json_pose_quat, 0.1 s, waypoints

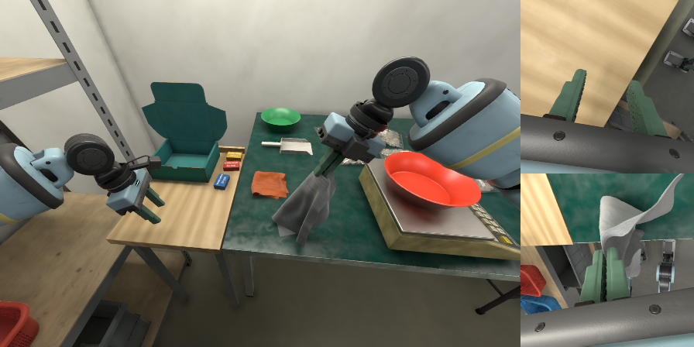R 548 -104 232, -1 39 -92, -1 -92 -38, 2. L 503 315 95, 8 -26 -96, -96 -26 -1, 46. Base. Head 5 42. Camera 214 7 517, 74 6 -67, 9 -100 0
{"right": {"position": [0.548, -0.104, 0.232], "rotation": [0.196, -0.981, 0.002, 0.004], "gripper": 0.002}, "left": {"position": [0.503, 0.315, 0.095], "rotation": [0.080, 0.787, -0.601, 0.111], "gripper": 0.046}, "base": [0.000, 0.000, 0.000], "head": [0.086, 0.734]}

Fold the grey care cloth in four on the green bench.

{"right": {"position": [0.548, -0.099, 0.242], "rotation": [0.202, -0.979, 0.000, 0.004], "gripper": 0.000}, "left": {"position": [0.503, 0.314, 0.096], "rotation": [0.079, 0.786, -0.603, 0.110]}, "head": [0.077, 0.735]}
